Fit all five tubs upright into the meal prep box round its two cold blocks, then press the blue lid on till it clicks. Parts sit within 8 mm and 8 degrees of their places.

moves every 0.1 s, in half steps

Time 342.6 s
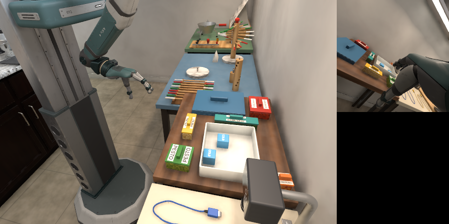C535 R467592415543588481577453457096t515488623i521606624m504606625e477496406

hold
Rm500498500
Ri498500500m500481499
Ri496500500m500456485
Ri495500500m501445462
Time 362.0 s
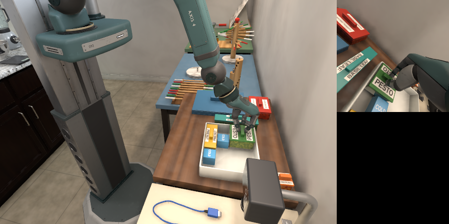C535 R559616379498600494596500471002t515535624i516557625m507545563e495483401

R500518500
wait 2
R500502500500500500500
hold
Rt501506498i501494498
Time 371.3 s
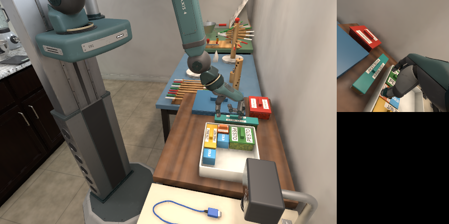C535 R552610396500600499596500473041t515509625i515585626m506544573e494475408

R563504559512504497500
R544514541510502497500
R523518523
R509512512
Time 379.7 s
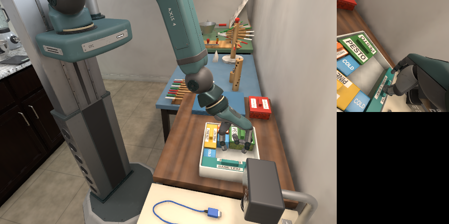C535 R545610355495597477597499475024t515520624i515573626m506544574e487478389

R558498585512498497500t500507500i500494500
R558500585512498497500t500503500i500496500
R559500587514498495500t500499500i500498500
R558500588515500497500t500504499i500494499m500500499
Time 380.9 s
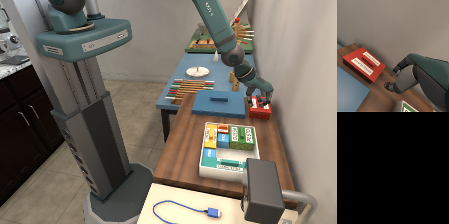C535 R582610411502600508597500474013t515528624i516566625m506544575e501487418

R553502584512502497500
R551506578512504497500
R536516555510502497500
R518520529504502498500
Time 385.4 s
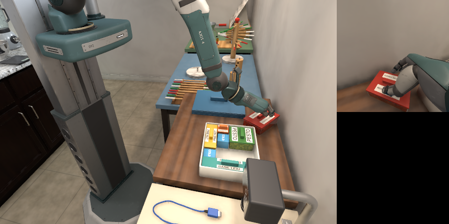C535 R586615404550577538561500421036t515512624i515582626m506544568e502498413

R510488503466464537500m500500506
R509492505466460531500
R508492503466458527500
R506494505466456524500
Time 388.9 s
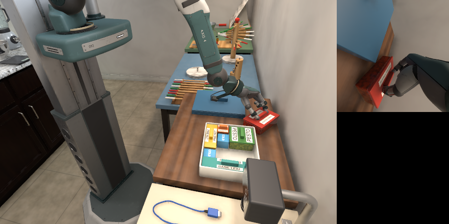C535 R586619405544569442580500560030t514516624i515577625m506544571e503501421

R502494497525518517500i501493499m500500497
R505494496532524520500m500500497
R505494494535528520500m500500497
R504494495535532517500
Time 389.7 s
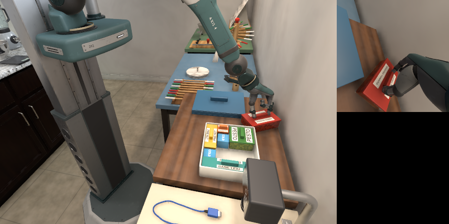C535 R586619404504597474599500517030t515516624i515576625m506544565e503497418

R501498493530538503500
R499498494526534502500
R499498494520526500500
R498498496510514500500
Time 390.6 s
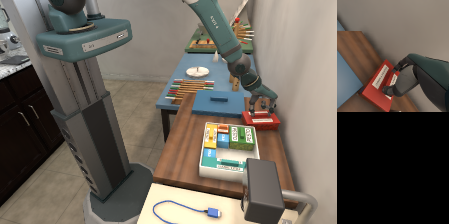C535 R585617404499600491600500494030t516516624i515576625m506544565e502495416

R497420498
R489408491500502500500i501489499
R471426465497504500500
R448458440497508500500
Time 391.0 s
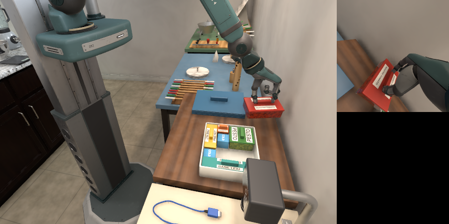C535 R582600401500600490600499493030t515516624i515576625m506545563e498480415

R436484425496510502500
R434494421496510502500
R433500420496512502500
R433500420496512502500
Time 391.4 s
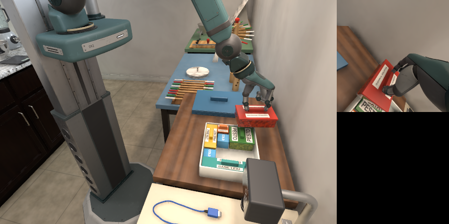C535 R569598385498599488599500485030t515516624i515576626m506545563e493473407

R431500419494512501500
R432498417494512501500
R434502421496514502500
R441506426496512502500
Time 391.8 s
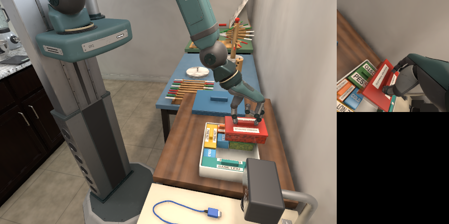C535 R554599368497599485597500476030t515516624i515576626m506545563e488469398

R458512447497508500500
R475516470
R490510487499502502500
hold
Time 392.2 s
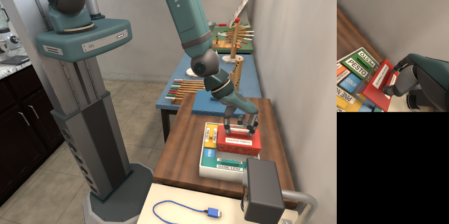C535 R548601360495599483596500472030t515516624i515576626m506545563e486471394

R498500499
hold
hold
hold
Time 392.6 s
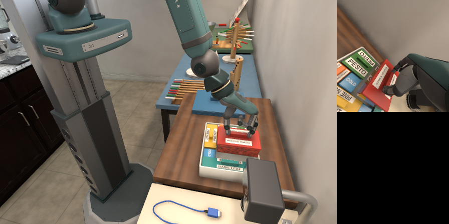C535 R548602360495599483596500471030t515516624i515576626m506545563e486471394

R502514501498498499500
R502530501496496499500
R500538500
R500540500498498499500
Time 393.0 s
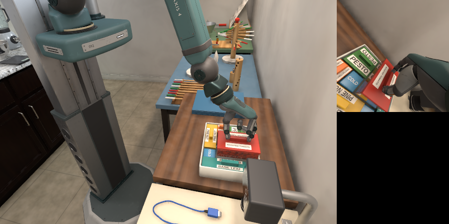C535 R548607360496598482596499473030t515516624i515576626m506545563e488476393

R500544500
R499548502
R499536502
R499518502
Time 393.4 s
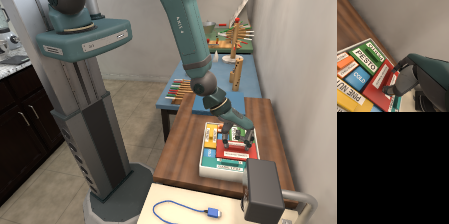C535 R548616360496598481596499474030t515516624i515576626m506545563e491484391

R500506500
hold
hold
Rt500505499i500495499
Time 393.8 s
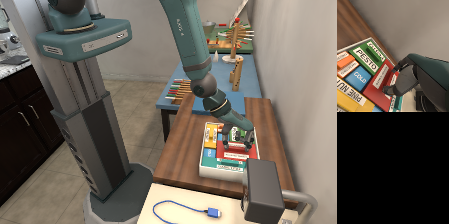C535 R548617360496598481596498474030t515516624i515576626m506545563e491484391

Rt501500500i500499500
R499498502t500498500i500502500
R499494502t500496500i500504500
R501476506t500490500i500511500m500499503
R502460517503500500500t500479500i500522500m500499506
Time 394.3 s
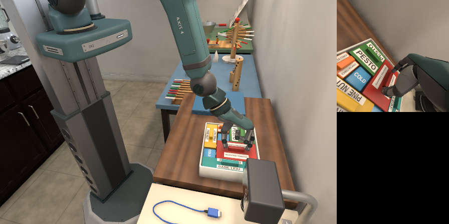C535 R548615361497598481596498474037t515511624i515582626m506545564e490482392

R502464552508500499500t500483500i500518500
R503478588512500497500m500500506
R505490608515500497500m500500505
R507498612515500497500m500500504
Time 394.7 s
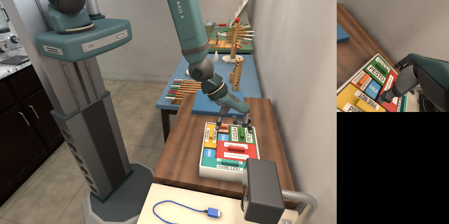C535 R549610377498599489596499474062t515495624i515600626m506544571e491475400

R507500612515500497500m500500503
R507500612515500497500
R506500613515500497500
R506500613515498497500
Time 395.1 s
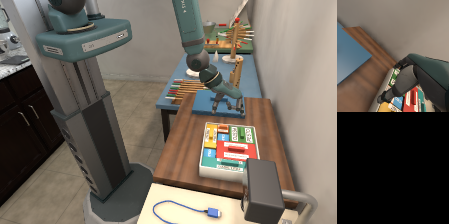C535 R550610401501600500596499474062t515494624i515600626m506544574e495473412

R507500615515498497500
R506500616515498497500
R506500613515498497500
R506502613515498497500
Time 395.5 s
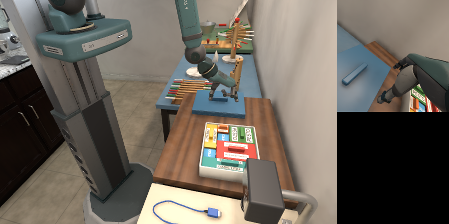C535 R552610425503599512597500475062t515494624i515600626m506544574e497473425

R505512610515496497500
R505522598514496498500
R503530561508498499500
R500534523
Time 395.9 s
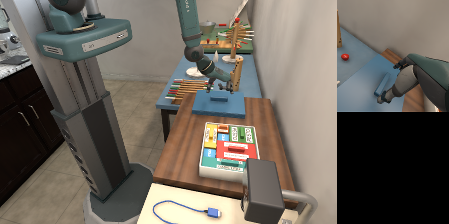C535 R553614444504598521597500478062t515494624i515600626m506544574e499478435

R499524504
hold
hold
hold
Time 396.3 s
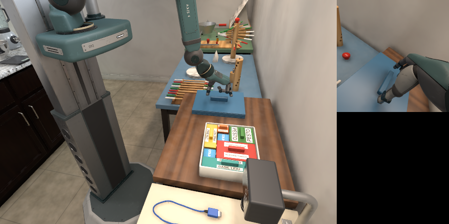C535 R553617445505598521597500478062t515494624i515600626m506544574e500481436

hold
hold
hold
R502514501t500505500i500497500
R503526502
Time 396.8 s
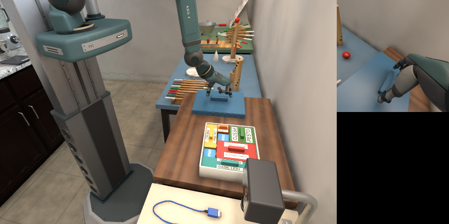C535 R553619445505598521597500478059t515497625i515597626m506544574e500482436

R504526501t500505500i500497500
R500520500t500504500i500497500
Rt499500500i500497500
Rt500499500i500497500
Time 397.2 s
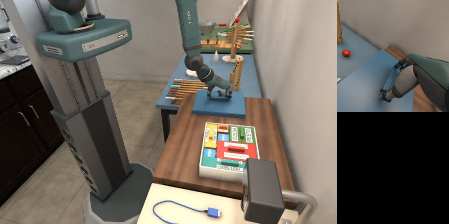C535 R553622445505598521597500478054t515500624i515594626m506544574e501486436

R501500498t500502500i500501500
Rt500507501i500497501m500500498
Rt500508501i500496501m500500497
R500500500501502498500m500500497
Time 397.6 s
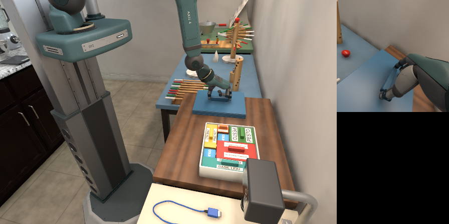C535 R553622445505598521597500478052t515502625i515594626m506544572e501486436

R498500499510512497500i500495500m500500497
R497500498518522493500m500500497
R496500495525530491500t501505500m500500497
R496498495527532488500m500500497
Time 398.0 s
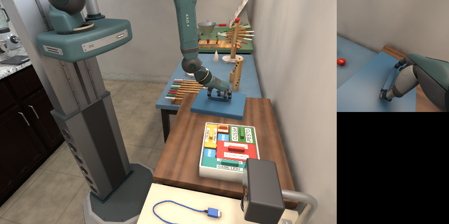C535 R553622445514593533592500461052t515502625i515594626m506544568e502487435

R496500495528532486500
R494502495529530485500t501506500i500494501m500500497
R494504495530528480500
R494502495530526478500
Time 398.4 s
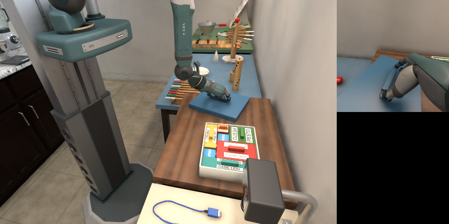C535 R553622445534581547581500442051t515503624i515594626m506544565e503492435

R494504495530524478500
R494504495528522476500
R495504496524516478500
R496504499518510483500
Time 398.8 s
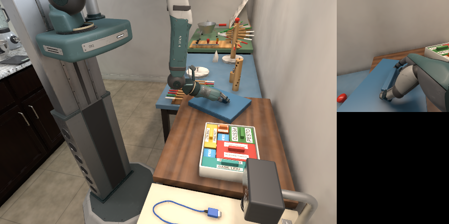C535 R552622445553564555572500431051t515503624i515594626m507544565e504502434

R497502500509506492500
R500500500502502497500
hold
hold
R500498500t501505500i501495500m500501499
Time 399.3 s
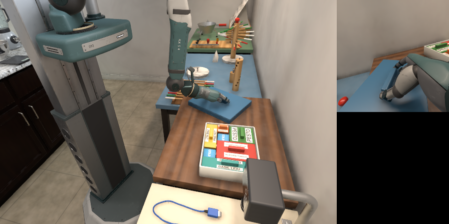C535 R552622445555562556571500430051t515503624i515594626m507544565e504504434

Rt500502500i500498500m500501500
R500496500t500499500i500501500m500499500
R500494500t500497500i500504500m500499501
R500478500t500495500i500505500
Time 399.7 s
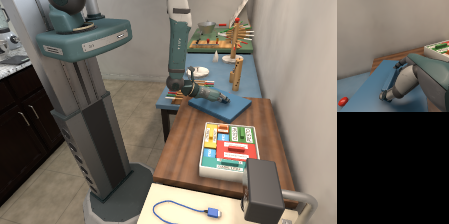C535 R553622445555562556571500430054t514501624i514596625m507544565e504504434

R497464500i500503500
R497474500t500495500m500500504
R500490500m500500506
Rm500500506
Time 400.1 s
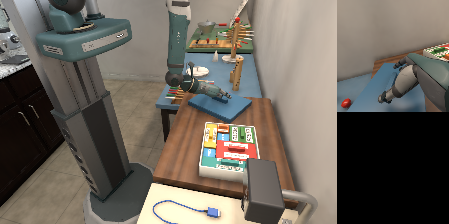C535 R552617445555562556571500430061t514495624i514599625m507543569e504499434

Ri501500500m500500505
R499498502t501507500i501494500
R500482500495496504500t501513500i501488500m500500502
R502466501489492511500i500489500
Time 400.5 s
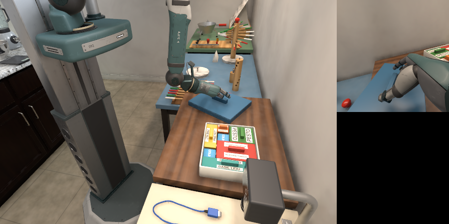C535 R552615445554563556572499431052t515501624i515592626m506543574e504497434

R506466502477486520500t500512500i500489500
R508476503468476528500t500512500i500489500
R508484503462470529500t500512500i500489500
R508488503462466526500t500510500i500489500
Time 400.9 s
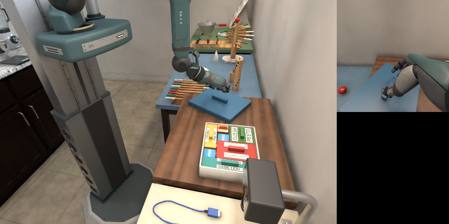C535 R553611445533582546582499443031t515515624i515578626m506543574e500482434

R508492503463464522500t500509500
R506494505462460519500t500507500i500494500
R505496506463458515500t500502500i500496500
R505496506466456511500t500499500i500498500
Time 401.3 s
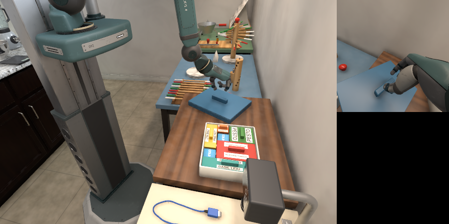C535 R554610445510596527595499469018t515524624i515570626m507543574e498475435

R502498507465456509500t500503499i500494499m500500499
R505498506466454504500t500502500i500499500m500501500
R502498507468454503500t500503499i500496499
R499500507468454498500t500500501i500502500m500500501
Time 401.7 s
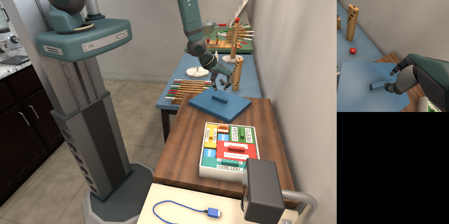C535 R554610445500600503600500503015t515525624i516567625m507544574e497474437

R499500507468454495500
R498502506468454493500
R498502506467454490500
R495504506469456488500
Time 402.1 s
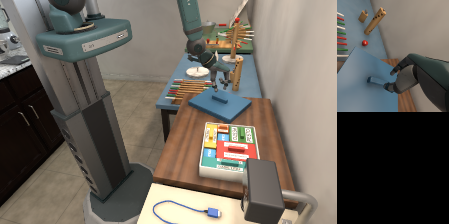C535 R554610446508598480593500537016t515525625i516568625m507543574e497474439

R494506505468458483500t500500499
R494508505468458480500
R495514504469462478500
R495522504472468478500
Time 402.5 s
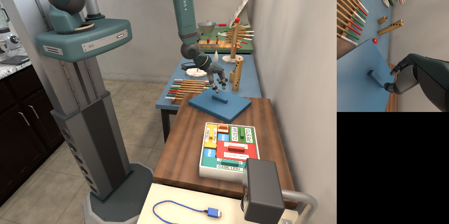C535 R554611446530588464577500563016t515525624i516568625m507543574e498477442

R496530502482480484500
R497532500
R498520499
hold
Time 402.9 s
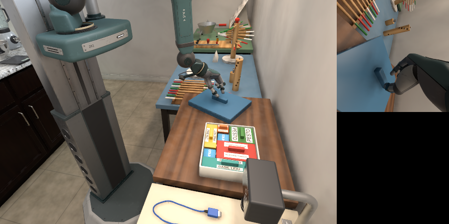C535 R553617446540583460571500570016t515525624i516568625m507543574e500484443

R500500500
hold
hold
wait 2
R498514499500500503500t500504500i500496500
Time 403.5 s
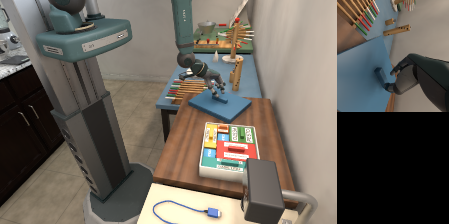C535 R553617446540583460571500570016t515525624i516568625m507543574e500484443

R497528498500502503500
R497526498502502501500i500496500
R498520499t500503500i500496500
Rt500503500i500496500
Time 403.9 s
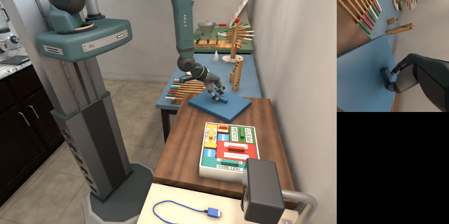C535 R553622446538583460572500569010t515529624i516564625m507543574e502489443

Rt500503500i500495500
Rt500503500i500499500
Rt500499500i500499500
Rt500503499i501495498m500500499
R500500500502502501500t500507498i501491497m500500497
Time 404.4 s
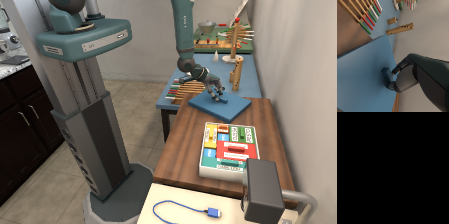C535 R553623446538584460572500569007t515531624i516560625m507543574e502489443

R501498498509510507500t500509498i501491497
R504496498519522515500m500500497
R505494496524530518500t501508498m500500497
R506494495525534520500m500500497
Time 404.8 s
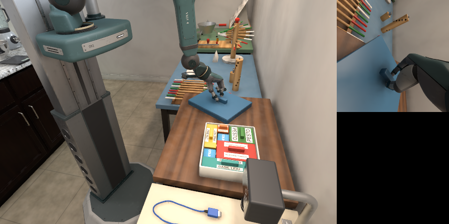C535 R553622446522592468583500556006t515531624i516560625m507544570e501487441

R505494496528536516500m500500497
R505496496527536514500
R504498495527538514500m500500497
R502498494527540511500
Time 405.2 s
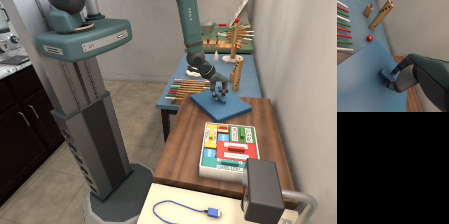C535 R553622445505599484595500531006t515531624i516560625m507544567e501485439

R502496494528540506500i501493498m500500497
R502496494526538505500
R501498496520530503500m500500497
R500500497517524501500
